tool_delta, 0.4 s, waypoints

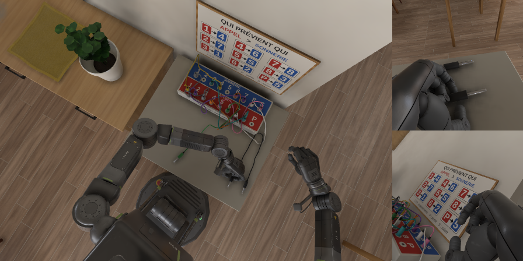R 361 852 54, -35 60 72, -27 -80 54, 10, tips 17 29 106, 18 65 108, 6 43 74, -10 41 66, -21 39 60. L 166 1053 -63, -15 87 -48, -95 0 30, 10, tips 18 -29 106, 18 -65 107, 6 -43 74, -10 -40 66, -22 -39 60. Base. Camera 1050, 0 99 15, 100 0 0

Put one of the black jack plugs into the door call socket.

R500500500500500500501t500500500i499500500m500500500r500500500l499500500 L498496505499500500496t500496500i500503500m499500500r500500500l500501499 B500500500
